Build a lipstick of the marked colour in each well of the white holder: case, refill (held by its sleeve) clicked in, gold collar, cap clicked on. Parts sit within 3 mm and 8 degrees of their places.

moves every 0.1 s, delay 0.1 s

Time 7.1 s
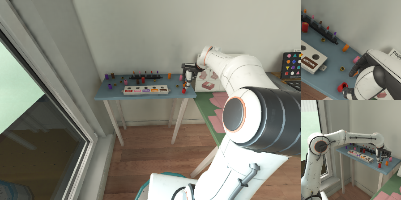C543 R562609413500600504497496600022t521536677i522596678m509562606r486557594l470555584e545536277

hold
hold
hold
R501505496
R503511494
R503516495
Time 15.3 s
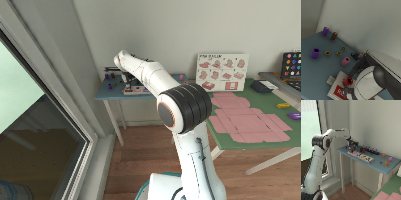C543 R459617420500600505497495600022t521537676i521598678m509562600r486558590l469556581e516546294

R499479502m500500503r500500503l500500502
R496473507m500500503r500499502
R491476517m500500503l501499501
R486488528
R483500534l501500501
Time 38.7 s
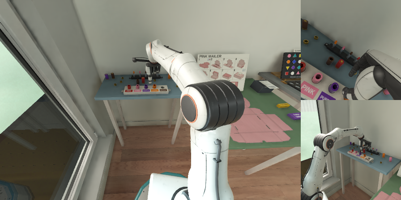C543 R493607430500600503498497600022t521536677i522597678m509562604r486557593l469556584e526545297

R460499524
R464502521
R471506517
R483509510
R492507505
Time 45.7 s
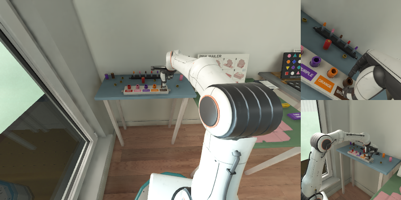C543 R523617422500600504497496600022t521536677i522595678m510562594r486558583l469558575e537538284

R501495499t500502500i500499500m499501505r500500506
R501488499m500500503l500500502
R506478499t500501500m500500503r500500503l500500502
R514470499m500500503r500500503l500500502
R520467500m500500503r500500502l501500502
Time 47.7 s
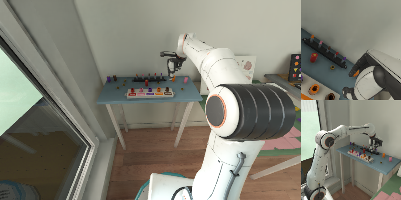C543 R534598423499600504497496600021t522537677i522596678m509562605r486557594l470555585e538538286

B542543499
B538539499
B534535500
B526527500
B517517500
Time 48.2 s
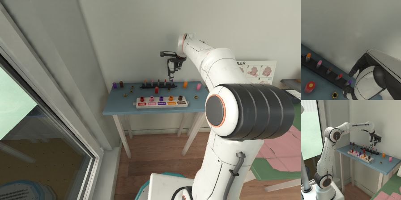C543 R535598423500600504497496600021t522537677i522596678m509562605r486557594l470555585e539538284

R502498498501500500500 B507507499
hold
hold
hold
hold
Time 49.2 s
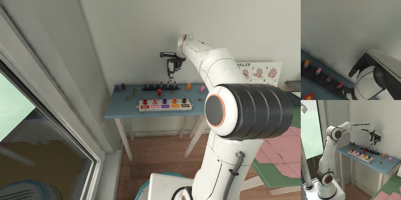C543 R534601424500600504497496600021t522537677i522596678m509562605r486557594l470555585e540538285

R499512504
R500507501500500500500
hold
hold
R501499499
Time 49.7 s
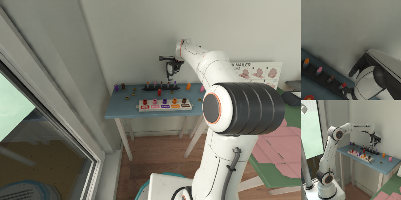C543 R534605425500600504497496600021t522537677i522596678m509562605r486557594l470555585e540539286

hold
hold
hold
R501500499
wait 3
R500503497
R500508496
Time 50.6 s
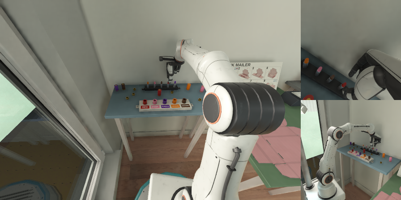C543 R534605425500600504497496600021t522537677i522596678m509562605r486557594l470555585e540539286

R500513497
R501516498t500503500i500496500
R501516499t500505500i500494500
R501514499i500493500
R500510499t500504500i500493500
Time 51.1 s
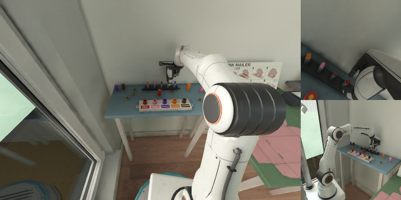C543 R534613425500600504496496600015t522541677i522592679m509562606r486557594l470555585e540539286

R500506498t499504500i500493500
Rt499504500i500493500
R501500499t500504500i501493500
Rt500504500i501493499
Rt500505500i501493499
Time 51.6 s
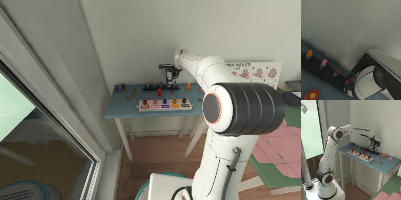C543 R534616425500600504496496600005t521546677i522582679m509562606r486557594l470555585e540539286

R500499499t500502499i500496499
Rt501506498i501492498m500500498r500500498l501500498
Rt501511497i502488496m500499495r500500496l501501496
Rt501513496i502487495r500500496
R501498499t501514496i502486495m500500495r500500496l501501496
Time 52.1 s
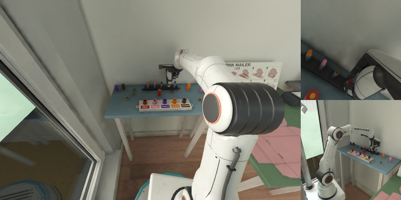C543 R534616425500600504496496600001t521548677i523578679m509561602r486557591l470556582e540539286

R501490499m500500495r500500496l501501497
R500481498r500501496l501501497
R495473493m500500496r500501496l500501497
R489471487m500500496r500501496l500500497
R480474477m500500496r500501496l500501497
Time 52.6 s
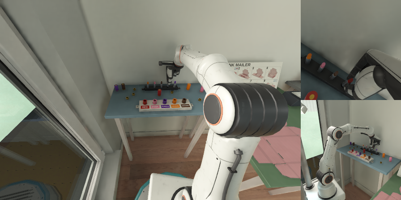C543 R532608423500600504497496600001t521548676i523578678m509562595r486558585l470558577e539537282

R471482467m500500496r500501496l500501497
R466489462
R465495461m500501497r499502498l500501498
R464499460
R464501459m500502498r499502499
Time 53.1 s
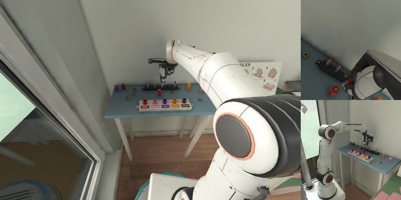C543 R518601407500600505497495600001t521548676i523578678m509562591r486559580l469559573e538534268

R464501459
R465502460
R467502462
R470503466
R477504474
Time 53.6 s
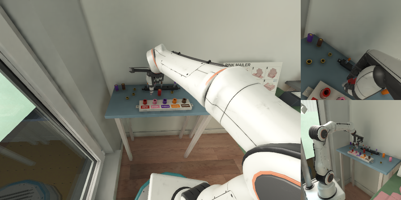C543 R496602385500600506497494600002t521548676i523578678m509564589r485561580l469560572e541532251

R486505484
R494504492
hold
hold
hold
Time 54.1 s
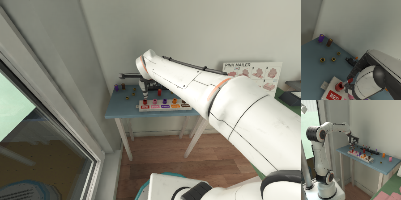C543 R491603379500600505497495600002t521548676i523578678m509564589r485561580l469560572e542532249

R500503501496500501500t502518495i503482494
R499506501493500502500t503519494i504481493
R499509501
R500509499i503480492
R500509499
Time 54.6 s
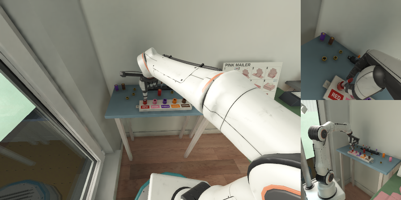C543 R490606379498600498497502600001t521549676i525578679m509564589r485561580l469560572e540532252

R500509499
R501509499
R501507499
R501507500
R501509499
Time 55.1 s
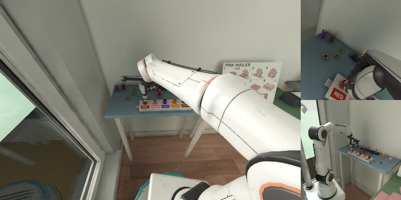C543 R490611379498600498497502600001t521549676i523578678m509564589r485561580l469560572e540532253

R501509499
hold
hold
hold
R501504499t502514496i502486495
R501500499t501505499i501495499
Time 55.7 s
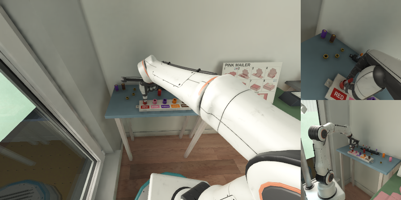C543 R490611379498600499497501600001t521548676i523578678m509564589r485561580l469560572e540532253

R501500499t500499500i500501500
Rt500499500
Rt500498500i500501500
Rt500498500i499502500
Rt500495500i499507500m500499502r500499502l500499502
Rt500490500i498517500m500500503r500498506
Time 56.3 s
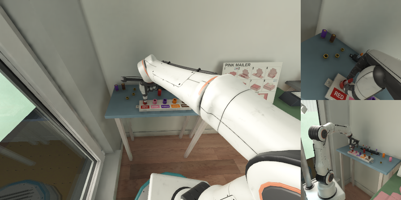C543 R490611379498600498497501600006t521545677i523580679m509564589r485561580l469560572e540532253

Rt501491500i499515499m500498509r500499505l501497507
Rt500495500i499509499m500499506r500498509l502496506
Rt500501500i500502500m500499509l501498507
R501498500m499500508r500499506l501500505
R501491500t500501500m499500507l501500503
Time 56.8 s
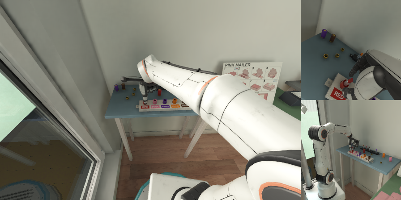C543 R490611379498600498497502600021t521536677i521597678m509562600r486557591l469555582e540532253

R501482499r500500502l501500502
R501472499l500500501
R501467501m500500501l500500501
R503472507
R507480516
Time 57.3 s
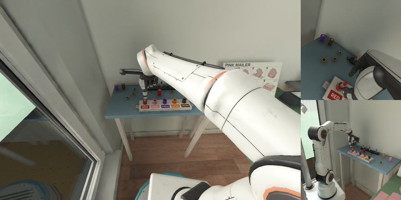C543 R490599379498600499497501600021t521537677i522597678m509562605r486557594l470555584e540532253

R512491529501500500500
R516499540502500500500
R518505546502499499500
R518508547
R518510546503500500500
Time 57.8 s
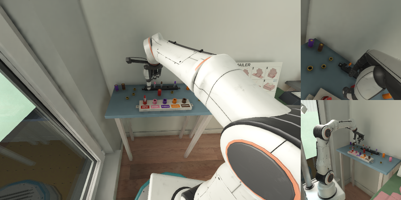C543 R498597398499600500496500600021t521537677i522597678m509562605r486557594l470555585e535534268

R518511545
R517510542504500500500
R516510538
R512509528
R507507517
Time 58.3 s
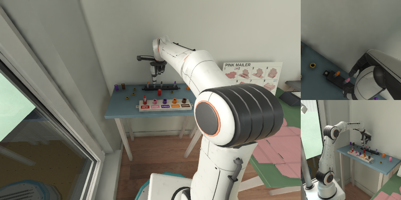C543 R506603421499600502495498600021t521537677i522597678m509562605r486557594l470555585e533539285

R504503507
R502500501
hold
hold
R500503499
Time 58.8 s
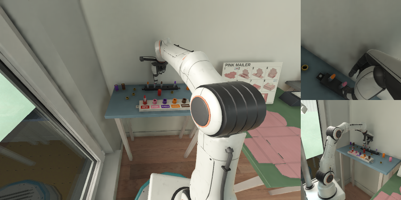C543 R507605424499600503496497600021t521537677i522597678m509562605r486557594l470555585e533539286

R500508499
R501513499
R501516499t500503500i500496500
R501516499t500505500i500494500
R501514498i500494500
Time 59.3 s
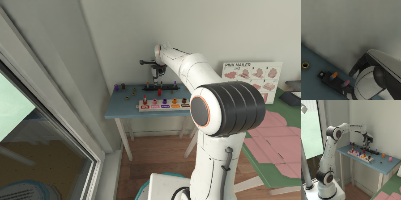C543 R507611424499600503496497600018t521539677i522595678m509562605r486557594l470555585e533539287

R501510499t500504500i500494500
R501506499t500504500i500494500
Rt500504500i500493500
Rt500504500i501493500
R500499499t500504500i501493500
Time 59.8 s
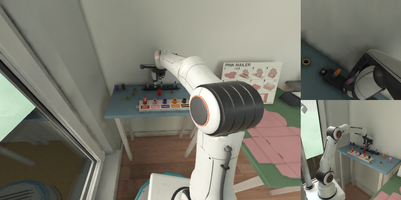C543 R507616424499600503496496600006t522545677i522584679m509562605r486557594l470555585e533540287

Rt500504500i501493500
Rt499500500i500497499
Rt500504499i501494498m500500499r500500499l500500499
Rt501510497i502490496m500500495r500500496l501501496
Rt501513496i502488496
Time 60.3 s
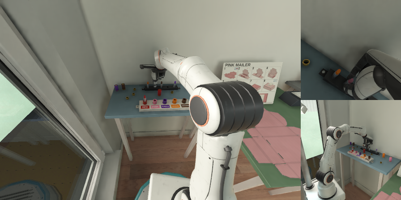C543 R507616424499600504496496600002t521547677i523579679m509562605r486557593l469555584e533540287

R501498498m500500495r500500496l501501496
R501489498t501513497i501487496m500500496r500500496l501501497
R501480497m500500496r500501496l501501497
R501475488m500500496r500501496l500501497
R500476475i502487495m500500496r500501496l500501497
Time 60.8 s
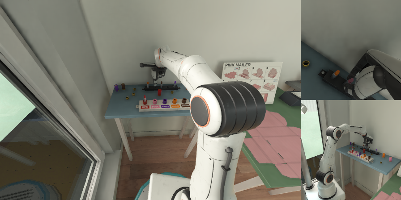C543 R507611423499600504496496600001t521548677i523579679m509562597r486558586l470557578e534539285

R500480460m500500496r500501496l500501497
R500487449m500500496r500501496l500501497
R500492444m500501496l500501497
R499495444r499502498
R499497447
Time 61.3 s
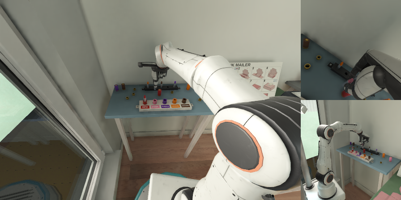C543 R507603399499600505496495600001t521548677i523579678m509563591r486559581l469559573e538533260

R500498450
R500501463
R500503476
R500503488
hold
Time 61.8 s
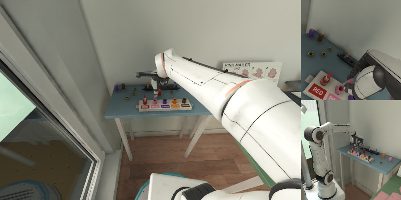C543 R506603380499600505496495600001t521548677i523579678m509563590r485560580l469559572e542533245

hold
hold
R501503500496500501500t502515495i503485495r500501499
R501506500494500502500t502519494i503482494
R501508501i503482493m500501499
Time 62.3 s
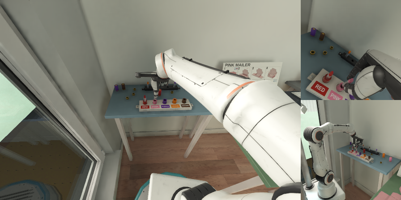C543 R506605379499600500496500600001t522549677i523579679m509563590r486561580l469559572e541533247

R500508500i503481493
R500510499
R501510499
R501509499
R501507500
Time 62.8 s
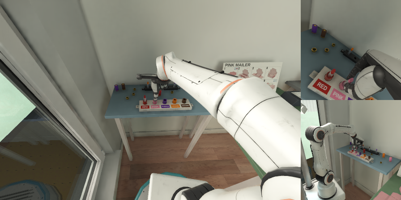C543 R506610379498600498496502600001t522549677i523579679m509564589r486561579l469559572e541533248

R500507500
R500509499
hold
R501508498
R501508499
